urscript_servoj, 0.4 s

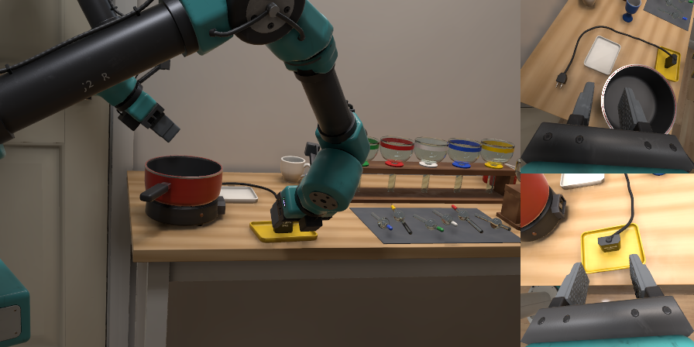R joints 6 52 88 53 40 -122, 680 -158 60, 26 75 -62, 95 -33 0, 61. L joints -15 32 128 32 -31 139, 575 148 167, 75 -14 -65, -19 -98 0, 38. Camera -135 -1072 500, 60 75 -28, 79 -60 8
servoj([0.1072, 0.9078, 1.5339, 0.9320, 0.6949, -2.1316]) # right
rq_move(91) # right
servoj([-0.2545, 0.5642, 2.2298, 0.5661, -0.5368, 2.4335]) # left
rq_move(153) # left

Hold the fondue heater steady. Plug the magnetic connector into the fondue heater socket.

servoj([0.0595, 0.9668, 1.4893, 0.9937, 0.6306, -2.1200]) # right
rq_move(110) # right
servoj([-0.2297, 0.6581, 2.1777, 0.5583, -0.5437, 2.4470]) # left
rq_move(188) # left
